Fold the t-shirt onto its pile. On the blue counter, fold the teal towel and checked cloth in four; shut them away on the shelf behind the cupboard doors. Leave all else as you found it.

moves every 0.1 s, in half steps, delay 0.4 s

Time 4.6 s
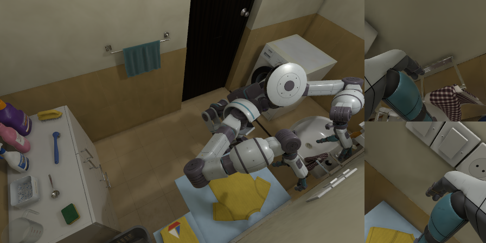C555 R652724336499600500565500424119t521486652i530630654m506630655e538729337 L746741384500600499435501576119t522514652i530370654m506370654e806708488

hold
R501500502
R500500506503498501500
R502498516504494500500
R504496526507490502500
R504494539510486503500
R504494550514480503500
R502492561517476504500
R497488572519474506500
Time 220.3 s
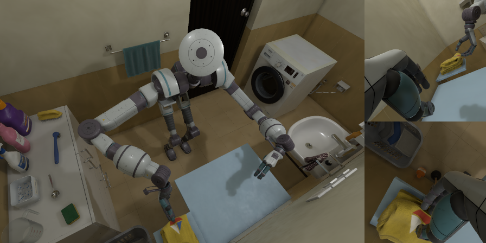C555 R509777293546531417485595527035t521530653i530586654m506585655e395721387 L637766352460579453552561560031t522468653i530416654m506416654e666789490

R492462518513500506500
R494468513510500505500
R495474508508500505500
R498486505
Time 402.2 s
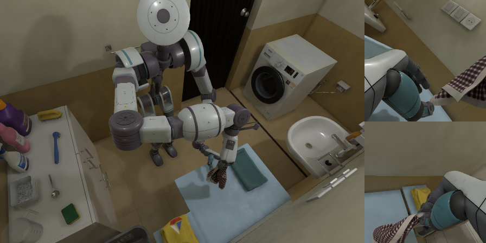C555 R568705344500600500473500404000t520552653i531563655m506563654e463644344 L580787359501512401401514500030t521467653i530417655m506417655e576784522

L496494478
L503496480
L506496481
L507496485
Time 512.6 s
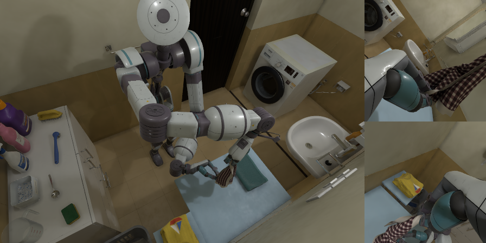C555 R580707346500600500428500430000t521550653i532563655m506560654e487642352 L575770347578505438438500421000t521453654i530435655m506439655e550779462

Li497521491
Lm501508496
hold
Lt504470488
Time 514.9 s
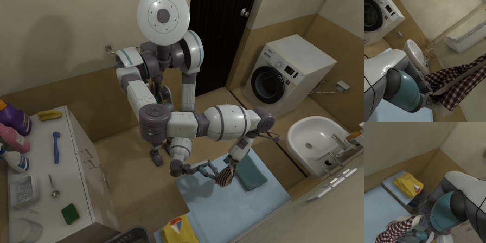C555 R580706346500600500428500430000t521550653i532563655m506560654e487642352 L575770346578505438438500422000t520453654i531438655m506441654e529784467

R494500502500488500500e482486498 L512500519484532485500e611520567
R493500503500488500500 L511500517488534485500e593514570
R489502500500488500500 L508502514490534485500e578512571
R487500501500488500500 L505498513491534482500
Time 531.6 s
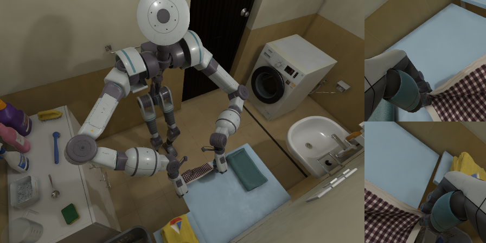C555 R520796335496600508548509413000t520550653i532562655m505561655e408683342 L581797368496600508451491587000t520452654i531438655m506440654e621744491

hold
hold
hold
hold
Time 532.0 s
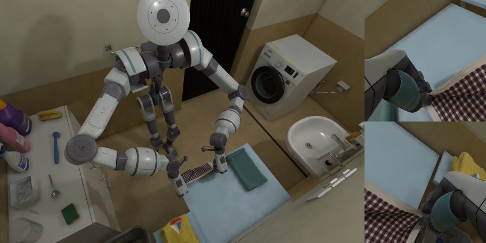C555 R520796335496600508548509413000t520550653i532562655m505561655e408683342 L581797368496600508451491587000t520452654i531438655m506440654e621744491

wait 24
R502500495 L504500494
R506498487503498503500 L507498489503500503500
R510498481506498504500 L509498479508500503500
R514496475508500505500 L512496474510500505500
R515496473511500507500 L515496471510500505500
R514492469513500506500 L517492470510500505500
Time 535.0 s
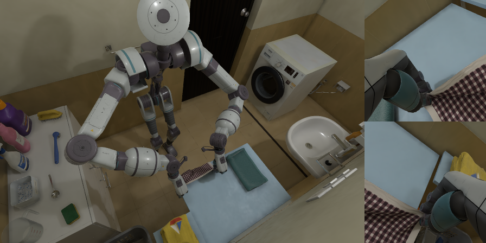C555 R521796334496600508548509413000t520550653i532562655m505561655e408683342 L581797368496600508451491587000t520452654i531438655m506440654e621744491

R515490471513500506500e526480495 L515490471511500507500
R515488473510500505500e529480493 L515488471511500507500
R517486472510500505500 L517488470511500507500
R513492474511500507500 L515492473511500507500
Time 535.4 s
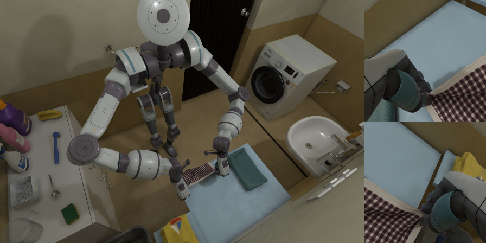C555 R523795330492599513548516414000t520550653i532562655m505561655e412681341 L584796363493599514452484586000t520452654i531438655m506440654e621742485

R513488472511500507500 L515488473508500505500
R512488476508500505500 L512486476508500503500
R509492484508500503500 L511492483508500503500e498484473
R508492488505500502500 L508492486505500502500
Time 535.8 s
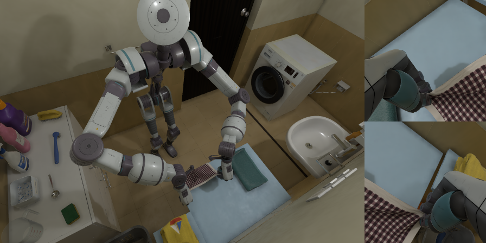C555 R526793325488597522547525415000t520550653i532562655m505561655e417678339 L586795358488597522453475585000t520452654i531438655m506440654e619740477

R503494492 L503496492
R501500497501500502500
L501498502500500500500
hold
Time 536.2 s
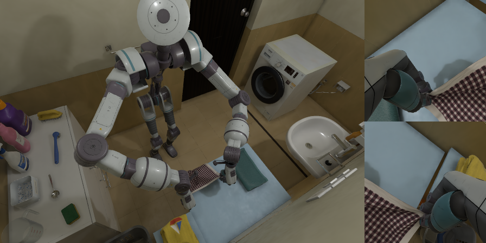C555 R529791320484595528546532417000t520550653i532562655m505561655e422677338 L589792353484595528454468583000t520452654i531438655m506440654e618737470

hold
L500502500
hold
hold
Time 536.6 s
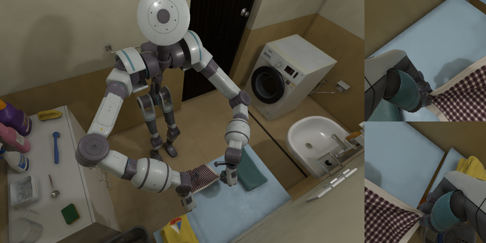C555 R529790319483594529546533418000t520550653i532562655m505561655e423676338 L589792352484594529454467583000t520452654i531438655m506440654e618736469

hold
hold
hold
hold
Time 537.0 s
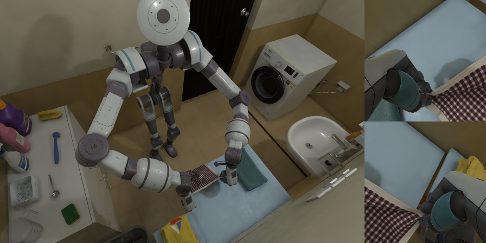C555 R529790319483594529546533418000t520550653i532562655m505561655e423676338 L589792352484594529454467583000t520452654i531438655m506440654e618736469

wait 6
R501496497499500498500 L501496497
R502494493497500497500 L504494494497500499500
R505490490495500498500 L507490489494500496500
R506488487492500497500 L507490489492500497500
R507486485492500495500e498490501 L508486486492502495500
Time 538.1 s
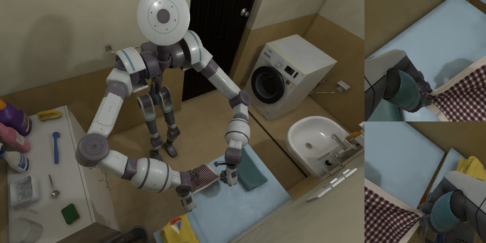C555 R529790319483594529546533418000t520550653i532562655m505561655e423676338 L589792352484594529454467583000t520452654i531438655m506440654e618736469

R507486485492500495500 L510486486490500495500
R507484485490500495500 L507484485490500495500
R507484485490500495500 L508486486490500495500
R506482487489502493500 L506482487490500495500
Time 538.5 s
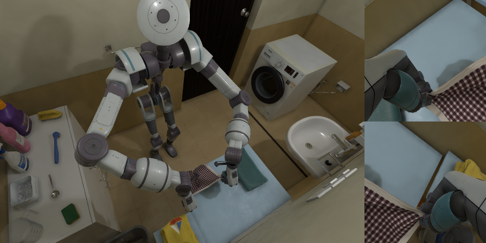C555 R530788317485596526546530416000t520550653i532562655m505561655e422676338 L590790350486595526454470584000t520452654i531438655m506440654e619736469

R507480489489500493500 L505480490492500495500
R503480492490500495500 L503480492492500495500
R503480492492500495500 L504480494490500495500
R500484500492500495500 L501484502490500495500
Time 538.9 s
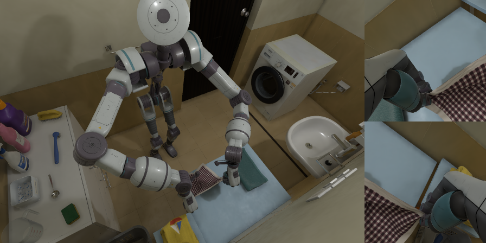C555 R532785314489597519547522415000t520550653i532562655m505561655e421674339 L592787347489598519453478586000t520452654i531438655m506440654e619735470

R495490510492500495500 L495490510492500495500
R490496519492500497500 L491496521494500496500
R487502526495500498500e480498503 L487502526495500498500
R485506529e484500504 L485506527
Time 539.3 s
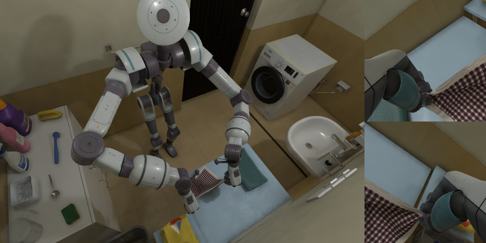C555 R533781312493599512547514413000t520550653i532562655m505561655e419674339 L593783345493599513452485587000t520452654i531438655m506440654e620735471

R485506527497500499500e484502504 L485508527497500499500
R485508527 L485508527
R485514527 L485514527
R487514526 L487512526e506502517
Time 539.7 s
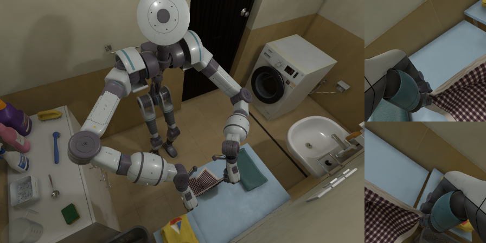C555 R531780315496600507548508413000t520550653i532562655m505561655e415674340 L592782348496600508452491587000t520452654i531438655m506440654e621736475

R488512524 L488514526
R488514524 L488516526
R488514524 L486516525
R487516526 L486514525
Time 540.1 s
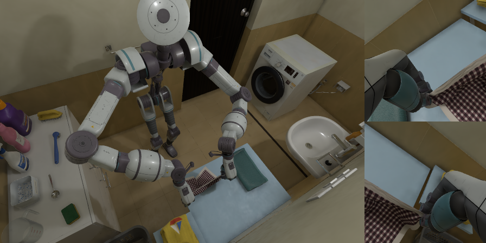C555 R528782320497600506548507412000t520550653i532562655m505561655e412675340 L589784354497600506452493587000t520452654i531438655m506440654e622738480

R486516525e493506503 L488514524
R488516524e494504502 L488516524
R491514521e494504502 L491514521
R491514516e496508501 L491514516
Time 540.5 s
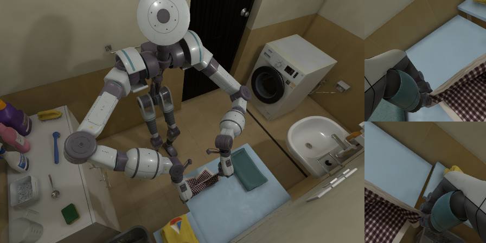C555 R525785325496600506548507412000t520550653i532562655m505561655e409677341 L586787359497600506452493587000t520452654i531438655m506440654e623739484

R493510511e496506500 L493508511
Re496502500 L496506506
R497502503 L499502503
hold
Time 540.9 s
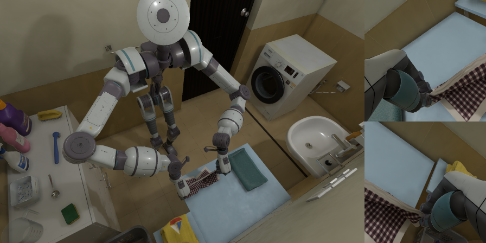C555 R523788330497600506548507412000t520550653i532562655m505561655e408679341 L583790364497600506452493587000t520452654i531438655m506440654e623741488

hold
hold
hold
hold
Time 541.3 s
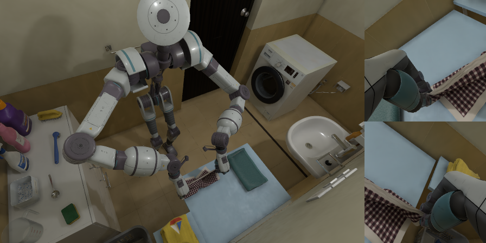C555 R522789332497600506548507412000t520550653i532562655m505561655e407679342 L583791365497600506452493587000t520452654i531438655m506440654e623741489

hold
hold
hold
hold
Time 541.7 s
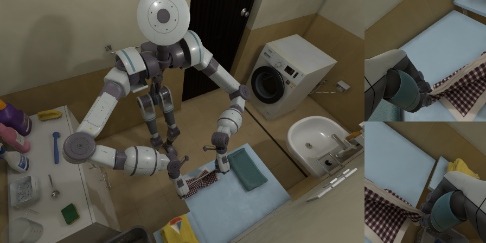C555 R522789332496600507548507412000t520550653i532562655m505561655e407679342 L583791365497600507452493587000t520452654i531438655m506440654e623741489

hold
R498504507492498495500 L493504503490502497500
R497506516483496489500 L486506508482504492500
R496510523478494487500 L480510514477504490500
R498506522477494485500 L479506512477504490500
R498508522477494485500 L481508512477506491500
R497510520479496484500e484530508 L482510509477506491500
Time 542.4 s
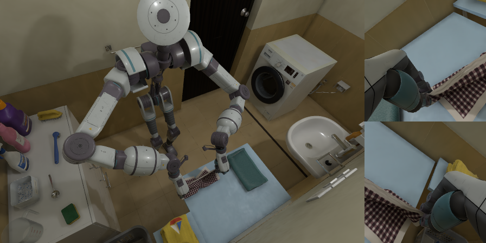C555 R522790333499600503549503413000t520550653i532562655m505561655e407680342 L582791365498600503453497588000t520452654i531438655m506440654e623742490

R499510520480496486500 L482510509477504490500e495516536
R499510520478494487500 L481512512477504490500
R498510522478494487500 L480508510475504490500
R496514523480494486500 L480512510476504492500
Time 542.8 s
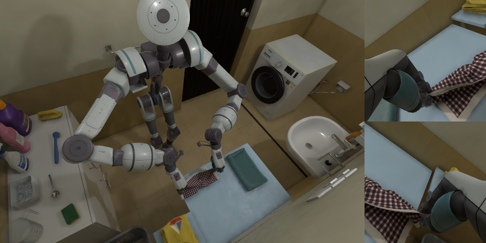C555 R521791337509599488551485415000t520550653i532562655m505561654e402687344 L578793367505599487456514589000t520452654i531438655m506440654e621746497

R498514522479494484500 L478512510477506491500
R498514524477494485500 L478514510477506490500
R499516526477496485500 L478518509477504490500
R499518526478496487500e509540507 L478518509475504490500e476528533
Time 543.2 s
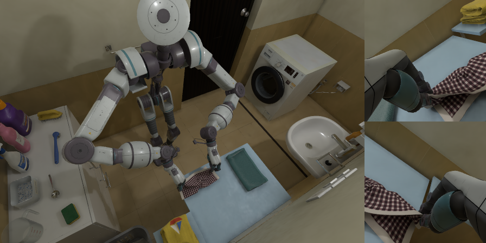C555 R521793340519595474552468420000t520550653i532562655m505561654e400693345 L575795368512595470460532586000t520452654i531438655m506440654e620750505

R499520526478494487500e511538507 L478518509475504490500
R500518523478494487500e511540507 L478518509477504490500
R498520524480496486500e509540507 L478518509479504491500
R499518520482496487500 L479516508480504493500
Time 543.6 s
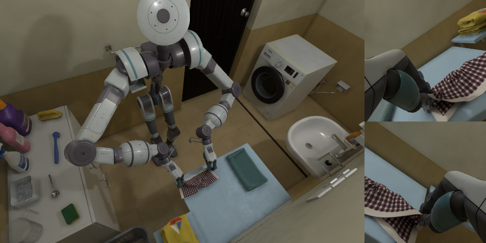C555 R521796344529587461550451428000t520550653i532562655m505561654e399702347 L570797369517588455466548581000t520452654i531438655m506440654e615756512

R499514515488496492500 L487512505485504495500
R498516511494498496500 L489516506492502497500
R498512505497500497500 L494512502
R499512503497500499500 L496512501498500501500
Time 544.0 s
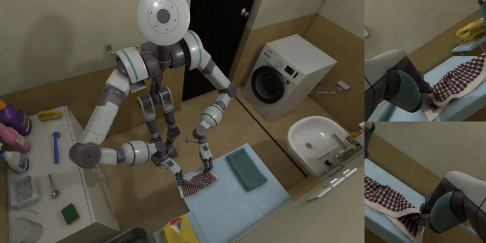C555 R521799349538578450547437438000t520550653i532562655m505561654e401710349 L566800370522578442473562573000t520452654i531438655m506440654e610761518

L502506499
hold
hold
R500502500
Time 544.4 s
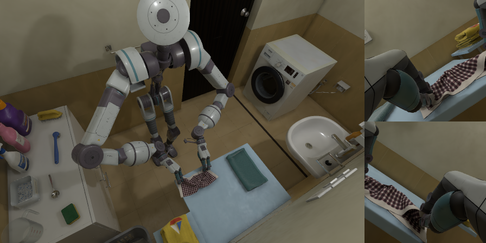C555 R521801351541574447545433441000t520550653i532562655m505561654e402714350 L564802371523575437475567570000t520452654i531438655m506440654e607764521

hold
hold
hold
hold
R500502500
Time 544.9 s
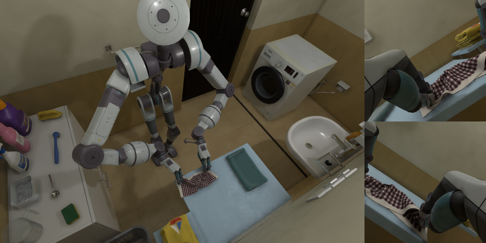C555 R521802351541574447545433442000t520550653i532562655m505561654e402715350 L564803371522574437475567570000t520452654i531438655m506440654e607764521

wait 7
L500502500
hold
hold
hold
hold
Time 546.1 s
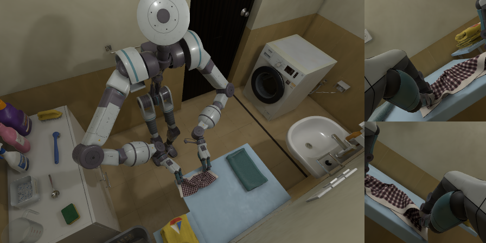C555 R521802351541574447545433442000t520550653i532562655m505561654e402715350 L564803371522574437475567570000t520452654i531438655m506440654e607764521

R501502497 L499502498
hold
R500500500 L501502497
hold
R500500500
hold
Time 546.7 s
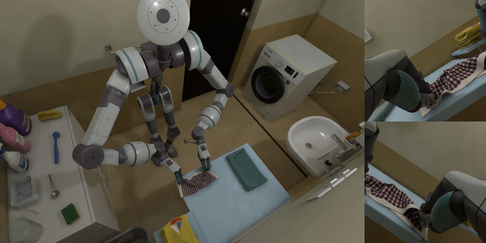C555 R521803350541574447545433442000t520550653i532562655m505561654e402715350 L564803371522574437475567570000t520452654i531438655m506440654e606764521

L500502500
hold
hold
hold
hold
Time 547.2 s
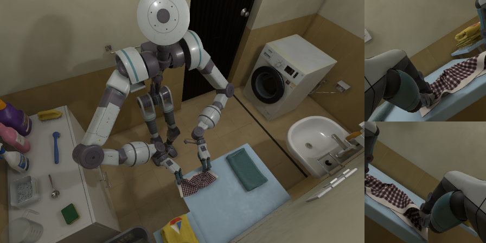C555 R521803350541574447545433442000t520550653i532562655m505561654e402715350 L565803370522574437475567570000t520452654i531438655m506440654e606764521

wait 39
R502502499 L501502497
hold
hold
hold
R499500498 L499502498
R499502498
hold
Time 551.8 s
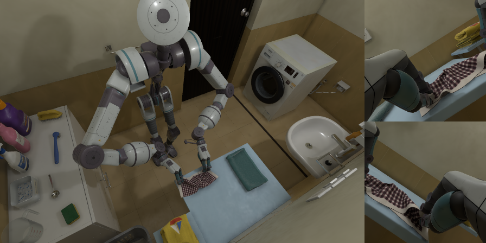C555 R522803350541574447545433442000t520550653i532562655m505561654e403715350 L565804370522574437475567570000t520452654i531438655m506440654e606765521

L502502499
R502500499
hold
R502502499 L499502498
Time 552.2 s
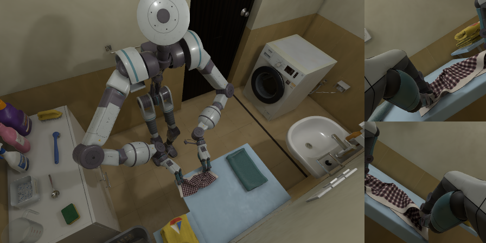C555 R522803350541574447545433442000t520550653i532562655m505561654e403715350 L565804370522574437475567570000t520452654i531438655m506440654e606765520

L501504497
hold
hold
hold
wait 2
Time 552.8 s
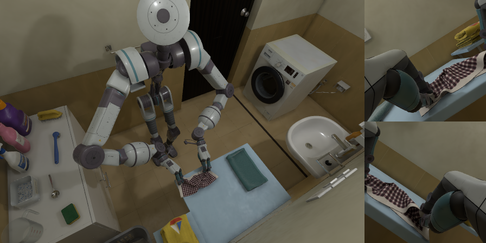C555 R522803350541574447545433442000t520550653i532562655m505561654e403716350 L565804370522574437475567570000t520452654i531438655m506440654e606765520

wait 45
R500502500
hold
R500502500
R500502500
R498504501
R498504501
R498504501
hold
R500504500
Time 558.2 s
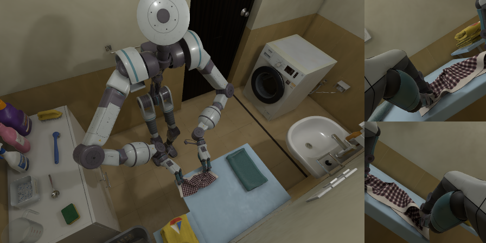C555 R522804350541574447545433442000t520550653i532562655m505561654e403716350 L565804370522574437475567570000t520452654i531438655m506440654e606765520

R500504500
hold
R498504501
hold
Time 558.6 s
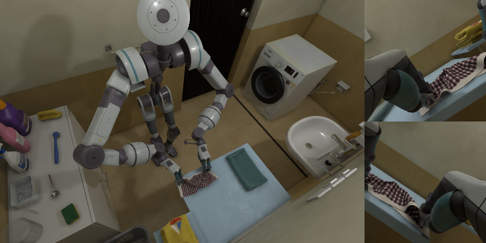C555 R521804350541574447545433442000t520550653i532562655m505561654e403716351 L565804370522574437475567570000t520452654i531438655m506440654e606765520

R500500500 L500500500
hold
hold
hold
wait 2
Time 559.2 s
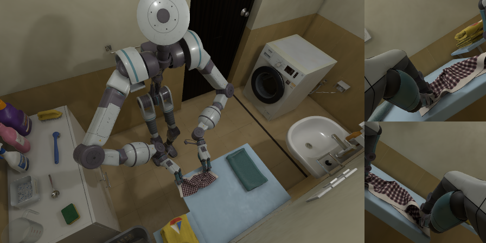C555 R521805351542574447545433442000t520550653i532562655m505561654e403717351 L565804370522574437475567570000t520452654i531438655m506440654e606765520

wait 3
R502502499 L499502498
L501502497
hold
hold
R499502498 L500504500
L502504499
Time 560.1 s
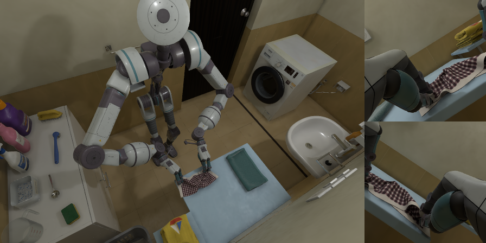C555 R522805350542574447545433442000t520550653i532562655m505561654e403716351 L565804369522574437475567570000t520452654i531438655m506440654e606765520

L504504500
R501502497 L507504502
R500502496 L510504505
L513504506
R499502496 L517506506
R500502496 L517506506
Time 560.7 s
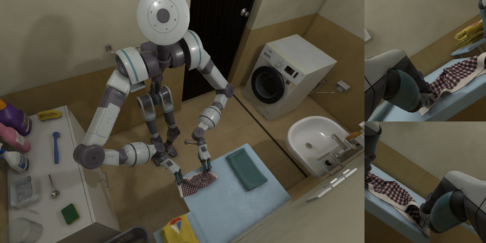C555 R521805350542574447545433442000t520550653i532562655m505561654e403716351 L565804369522574437475567570000t520452654i531438655m506440654e606765520

R500502494 L518506508
L518506508
R500500494 L520506507
L520506507
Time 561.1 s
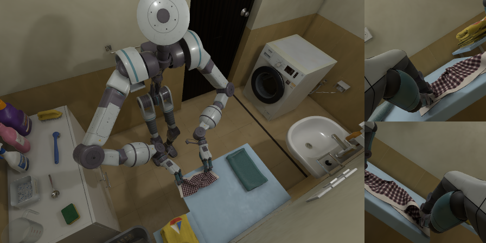C555 R521805350542574447545433442000t520550653i532562655m505561654e403716351 L568804371522574437475567570000t520452654i531438655m506440654e607764522

R500502494 L518506508
L518508508
R499500496 L516508509
R500500496 L518508508
